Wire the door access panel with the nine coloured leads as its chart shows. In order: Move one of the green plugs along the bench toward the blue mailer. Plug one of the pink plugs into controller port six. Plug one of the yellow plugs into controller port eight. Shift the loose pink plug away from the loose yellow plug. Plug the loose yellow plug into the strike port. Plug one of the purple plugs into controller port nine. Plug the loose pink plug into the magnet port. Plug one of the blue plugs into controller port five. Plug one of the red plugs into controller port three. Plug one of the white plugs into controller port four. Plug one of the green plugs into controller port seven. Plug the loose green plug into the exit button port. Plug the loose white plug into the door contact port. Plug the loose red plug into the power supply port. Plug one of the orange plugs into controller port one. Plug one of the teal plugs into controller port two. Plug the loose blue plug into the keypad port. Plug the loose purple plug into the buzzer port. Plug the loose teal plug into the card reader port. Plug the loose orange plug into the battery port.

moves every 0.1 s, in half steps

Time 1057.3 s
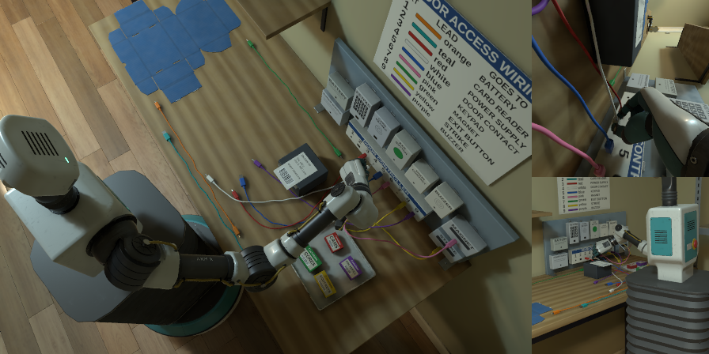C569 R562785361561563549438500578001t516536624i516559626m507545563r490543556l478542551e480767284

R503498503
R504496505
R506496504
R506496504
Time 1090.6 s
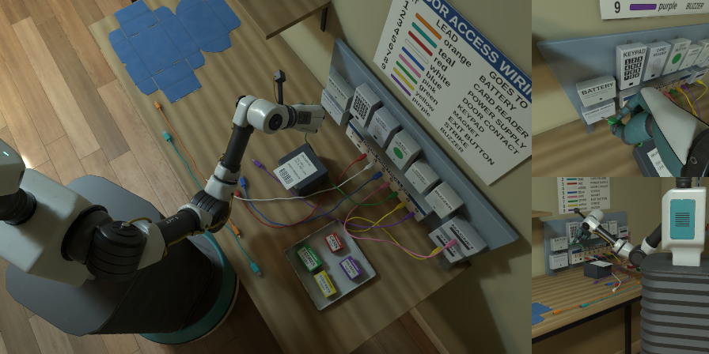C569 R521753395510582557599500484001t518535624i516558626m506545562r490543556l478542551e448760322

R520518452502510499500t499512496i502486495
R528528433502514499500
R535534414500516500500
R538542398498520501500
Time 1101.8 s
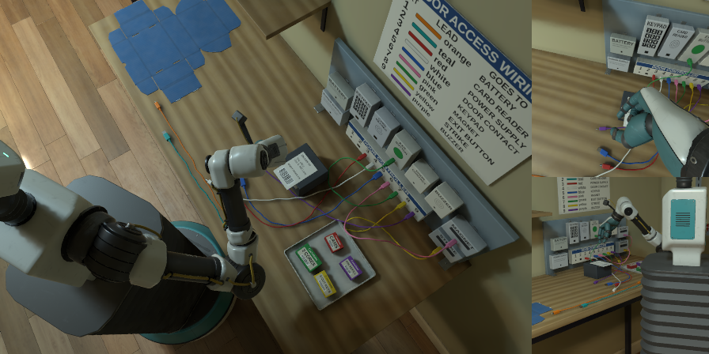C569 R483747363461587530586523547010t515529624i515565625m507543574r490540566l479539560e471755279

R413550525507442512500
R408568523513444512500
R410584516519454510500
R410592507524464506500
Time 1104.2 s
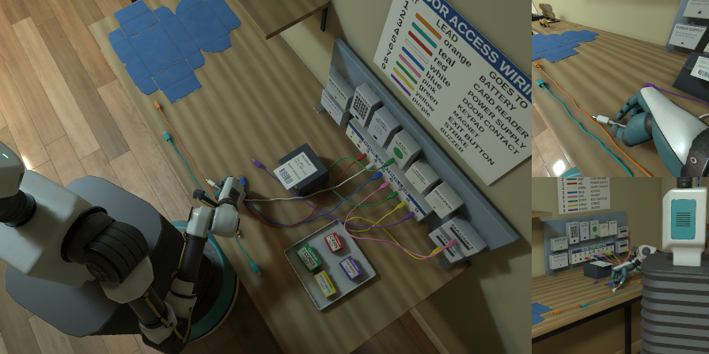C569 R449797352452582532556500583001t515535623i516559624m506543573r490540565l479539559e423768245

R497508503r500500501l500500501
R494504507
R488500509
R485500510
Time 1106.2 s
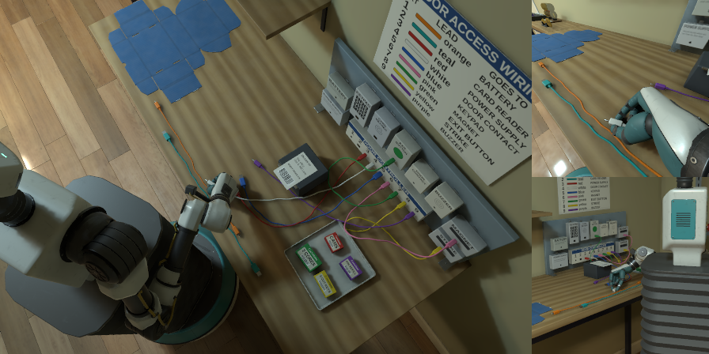C569 R443798356452582532556501583001t516534625i516557625m507544572r490541564l479539558e410773254

Rm500500497r500500497
Ri503483494m500500497r500500497l501501498
Rt500518494m500500497r500500497l500500498
Rm500500497r500500497l500500498
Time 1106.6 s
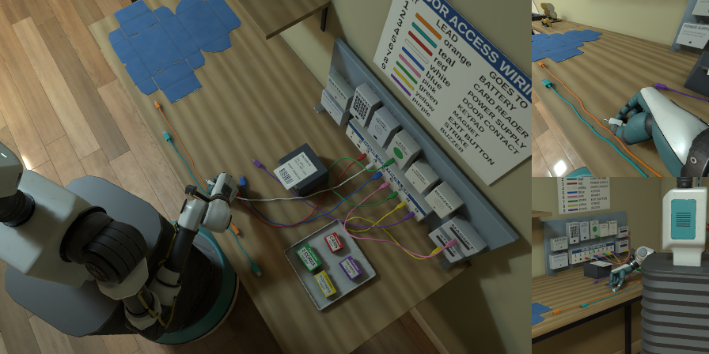C569 R443798356452582532556501583001t516534624i516557626m507544569r490540561l479540555e410773254

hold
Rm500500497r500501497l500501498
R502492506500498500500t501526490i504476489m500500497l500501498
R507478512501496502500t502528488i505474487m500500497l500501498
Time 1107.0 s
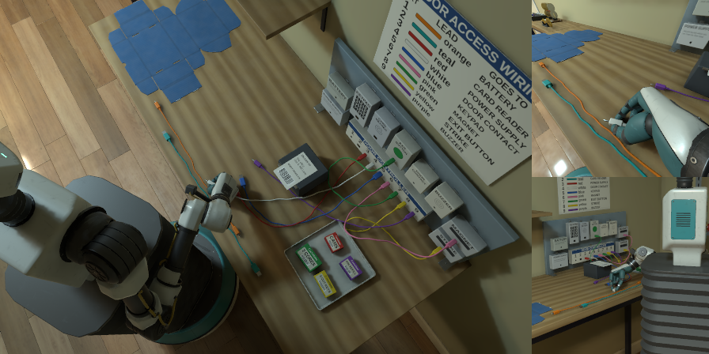C569 R443798357452581532556501583000t516535624i517557626m507544565r491541558l479541553e410773254

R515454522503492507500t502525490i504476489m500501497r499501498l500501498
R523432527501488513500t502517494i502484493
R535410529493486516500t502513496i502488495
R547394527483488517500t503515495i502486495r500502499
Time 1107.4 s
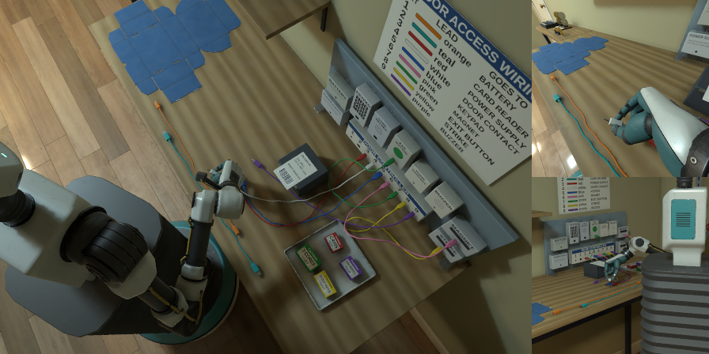C569 R449783361442577526549507587001t515535624i516557626m507545563r490542556l478542551e431772256

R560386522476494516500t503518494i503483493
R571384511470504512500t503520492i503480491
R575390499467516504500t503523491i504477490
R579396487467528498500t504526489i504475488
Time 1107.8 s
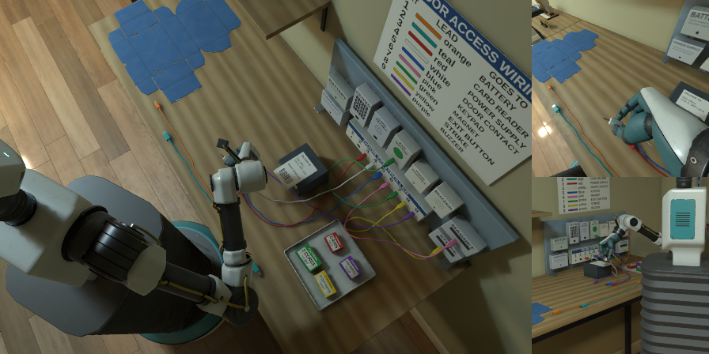C569 R463761362439578513552528581001t515535624i516557625m507545563r490543556l478542551e467756263

R579410478467538493500t504528488i505473487
R578428470469544491500
R576448464470550490500
R573464461474552489500
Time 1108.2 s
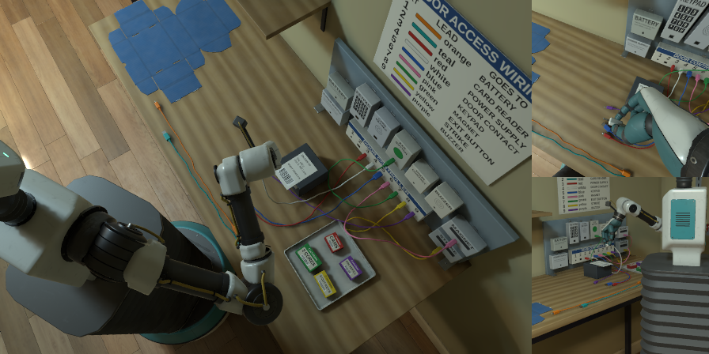C569 R480748355448584514576538553000t515535624i517557626m507545563r490543556l478542551e483737263

R570478460478554487500
R568486459481556484500t505525490i504476489
R565492458484556480500t504521492i503479491
R563496458489554478500t505524490i504477489
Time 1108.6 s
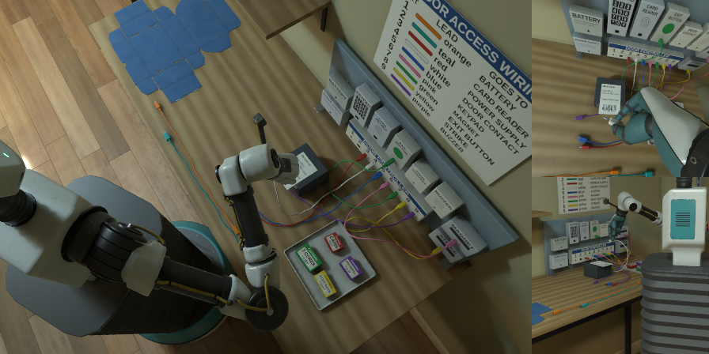C569 R495746347465591521593533515001t516535624i516557625m507545563r490543556l478542551e487729260

R560498462493554475500t504527488i505474488e499482475
R560498462497552471500t504525489i505476489e491514493
R557498463501552470500t503521492i504480492e491512487
R555498466505546468500t503524490i504477489e505452462
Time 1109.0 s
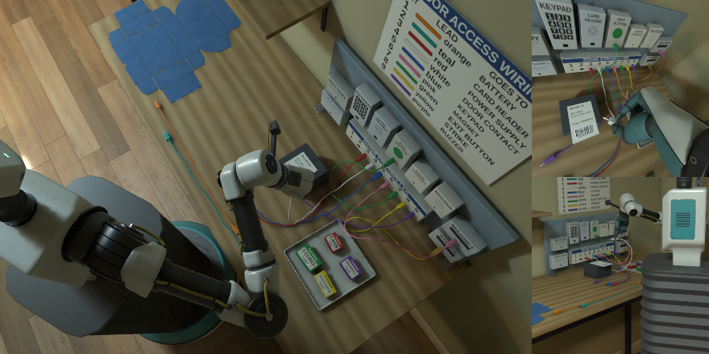C569 R509746339493596528597514479000t516536624i521557626m507545563r490543556l478542551e486727256

R557498465505542468500t503525490i503474488e509432458
R564500460505542464500t504517494i497481492e498470473
R571500457505542464500t506512497i498486495e492506484
R574500459505538468500t507513496e484534493
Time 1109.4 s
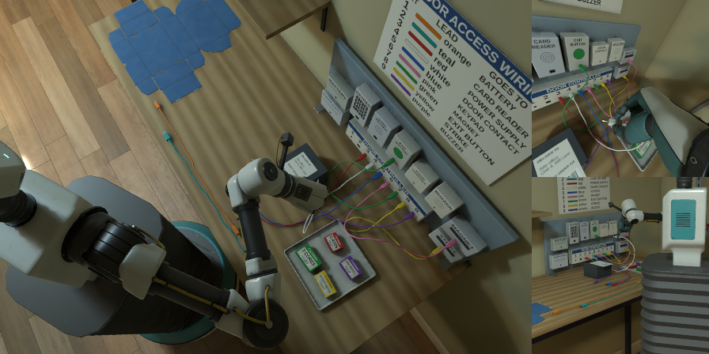C569 R524746330524592530588493453001t515535625i518557626m507545563r490543556l478542551e487720249

R573494461504534473500t506516494i499483493e476570511
R575494460503534475500t504520492i502481492e473578519
R589494459507540478500t502523491i504479491
R608492463512544482500t501525490i505476489
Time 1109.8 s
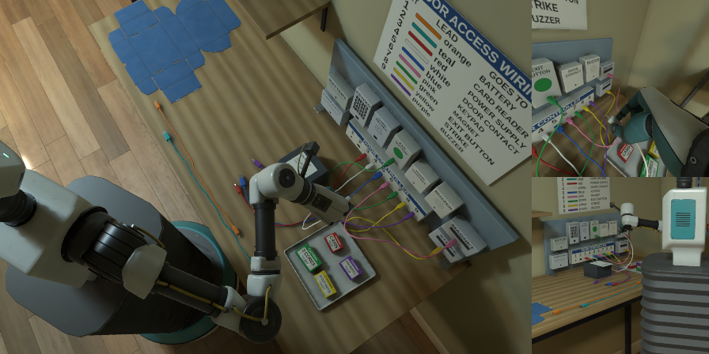C569 R542745322545586525570483431000t520536624i516557626m507545563r490543556l478542551e482733253

R619502482520542490500t501527488i506473487
R616514507523532500500
R598526533523520504500
R579528543519510505500t500527488
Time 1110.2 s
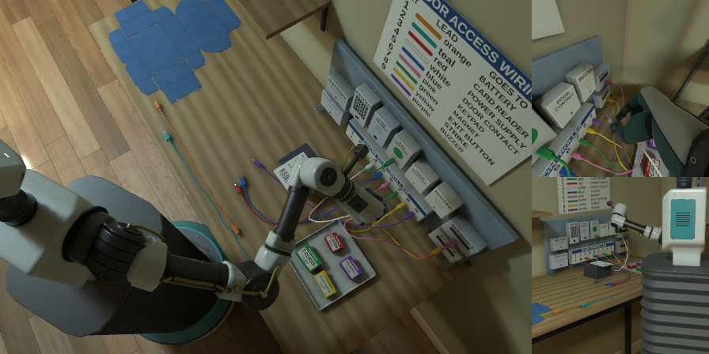C569 R565749323550582527555494417000t520536624i516557626m507545563r490543556l478542551e481744272

R554526541513504506500
R538520532508502503500
R524514523
R514508514503498501500t500526489
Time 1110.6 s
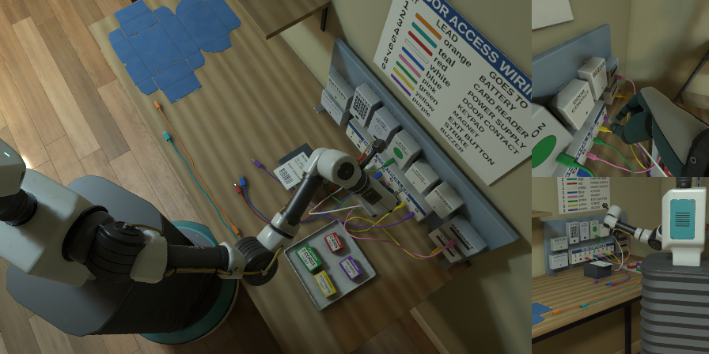C569 R572753330548582530554500416000t519536624i516557626m507545563r490543556l478542551e480746286

Rt499518494i504480492
Rt497512496i502486495
hold
Rt500513496
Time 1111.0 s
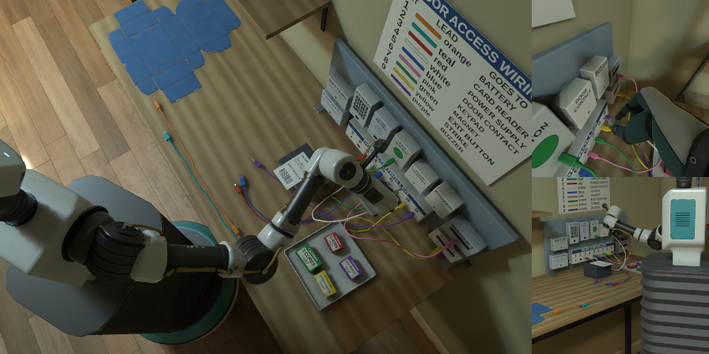C569 R573754330547582531555500416001t515535624i516557626m507545563r490543556l478542551e480746287

R498496501t503513496
hold
hold
hold
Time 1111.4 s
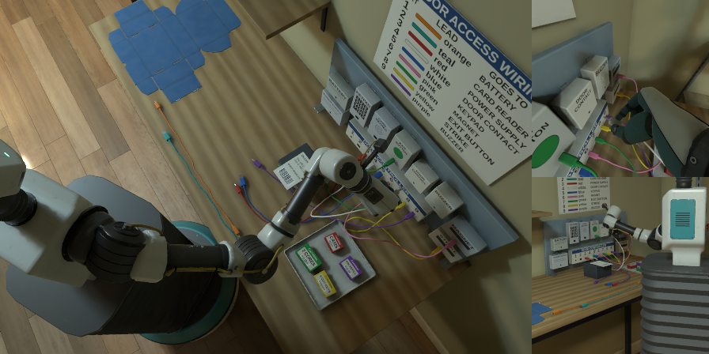C569 R573754330547582531555500416002t516535625i516557626m507545563r490543556l478542551e480746287

hold
hold
R504496500494500507500
R514496503490500513500
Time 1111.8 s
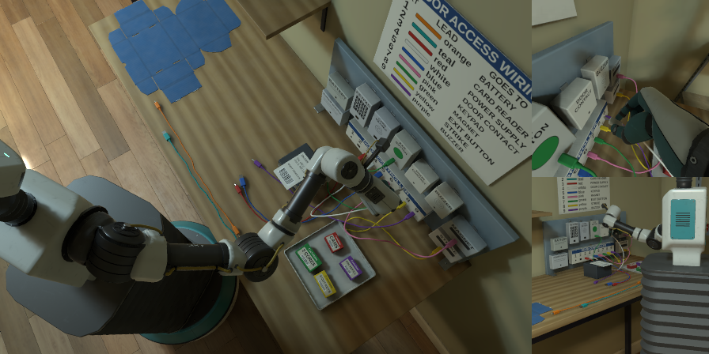C569 R574754330545584529555500416002t516535625i516557626m507545563r490543556l478542551e480746289

R518496508489500515500
R516498509491500514500
R514496508492500512500
R513496506493500509500
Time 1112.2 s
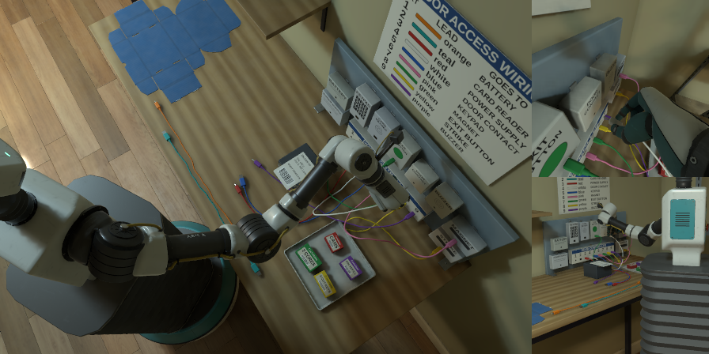C569 R578754332536590524555500416002t516535625i516557626m507545563r490543556l478542551e482741299

R513496506
R511496506496500501500
R505496507
R499496503500500500500
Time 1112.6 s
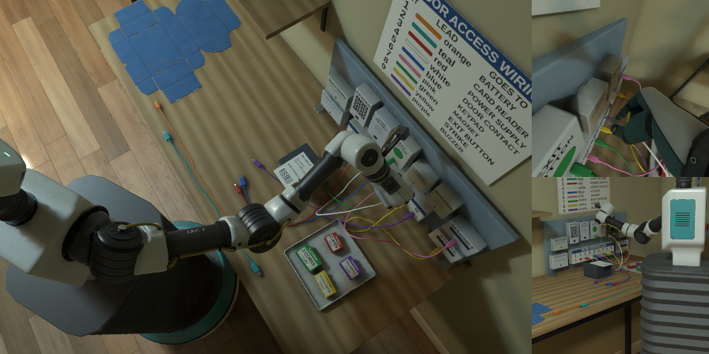C569 R580755333535591522555499416002t516535625i516557626m507545563r490543556l478542551e483737305

hold
hold
R499496498500502500500
R500498500501506502500
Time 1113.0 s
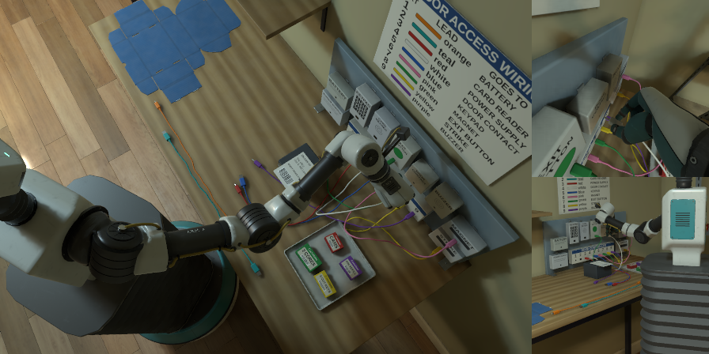C569 R580755333535591522554500416002t516535625i516557626m507545563r490543556l478542551e483737305

R501500502503506501500
R501500502
R503498503500502500500
R504496505
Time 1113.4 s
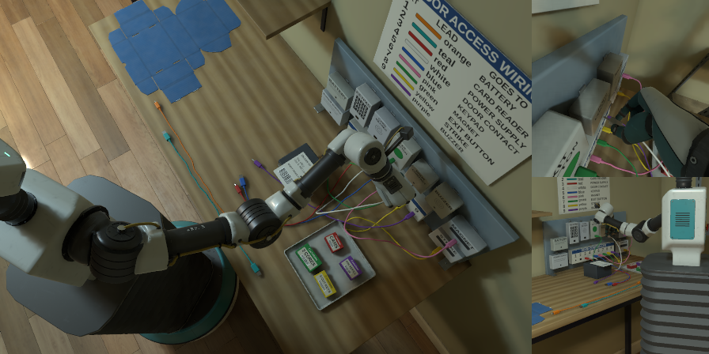C569 R581755334534591522552501414002t516535625i516557626m507545563r490543556l478542551e483736307

R504496505
R503494503
R503492501t501515495
R501488504t502518494i503483493
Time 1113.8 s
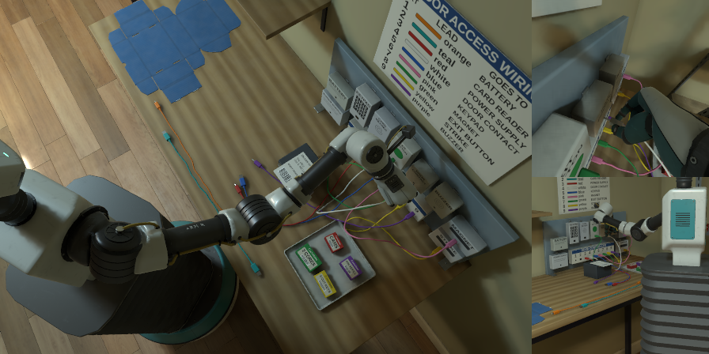C569 R582755334534592521551501414001t515535624i516557626m507545563r490543556l478542551e483734309

R504488505t503520492i504480491
R505486507t504523491i504477490
R507486508t505525490i504474488
R505488507t509526489i502472486
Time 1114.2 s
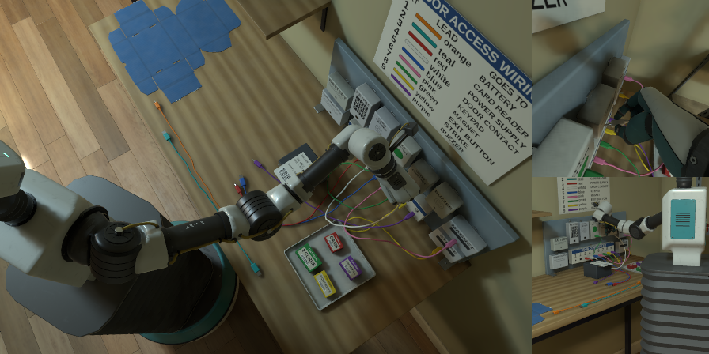C569 R583753335534592521552501414000t508537623i519556626m507545563r490543556l478542551e484732311

R503490503t512526489
Rt515526489
R498494501t517526488i505474487
hold
